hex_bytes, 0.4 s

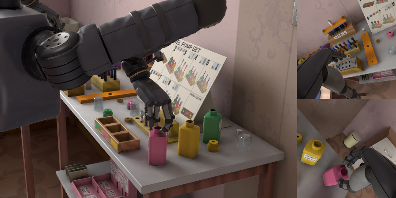R 33 479 1116, 1 100 -1, 68 -2 -73, 37, tips 15 21 124, 24 73 125, 6 73 125, -10 40 66, -21 39 60. L -361 333 1592, 0 100 0, -73 0 -68, 96, tips 15 12 123, 21 -106 124, 4 -106 125, -13 -107 122, -28 -104 102. Base. Camera 1413, 0 34 94, 100 -1 0

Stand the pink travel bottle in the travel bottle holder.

80280084F8008008009BE800800800800800800800800800800800800800800800800800800800800800000800800800800800800800800800800800800800800800800800800
